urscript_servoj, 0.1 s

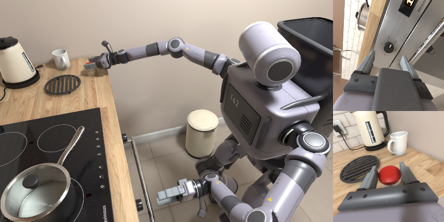R joints 106 49 -140 40 -142 4 90, 700 -640 973, 90 -36 -25, -37 -93 0, 61. L joints 77 33 -124 113 -28 -91 45, 515 156 808, 100 -1 -1, -1 -25 -97, 75. Torso joints 258. Camera 615 562 1593, -22 -73 -65, -96 29 0
servoj([1.8533, 0.8491, -2.4440, 0.7043, -2.4810, 0.0664, 1.5639]) # right
rq_move(90) # right
servoj([1.3404, 0.5687, -2.1592, 1.9672, -0.4946, -1.5894, 0.7939]) # left
rq_move(52) # left
set_torso([0.258])

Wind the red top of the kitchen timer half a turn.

servoj([1.7962, 0.8204, -2.4024, 0.6922, -2.4740, 0.1878, 1.5710]) # right
rq_move(118) # right
servoj([1.3429, 0.5636, -2.1555, 1.9622, -0.4854, -1.5848, 0.7887]) # left
set_torso([0.257])
